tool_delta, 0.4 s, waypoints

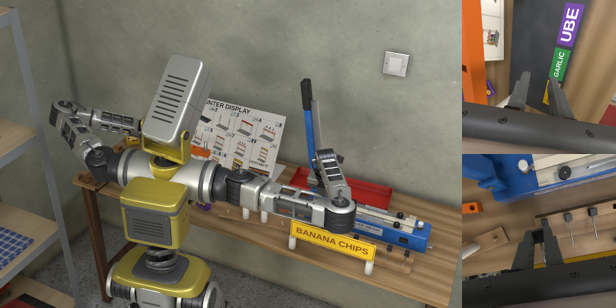R 324 1130 1459, 12 97 23, 89 0 -46, 15. L -267 1170 1757, 21 91 36, -48 42 -77, 27. Base. Camera 1294, 0 54 84, 100 0 0

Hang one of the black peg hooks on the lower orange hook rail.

R511365453500499501485 L500500500
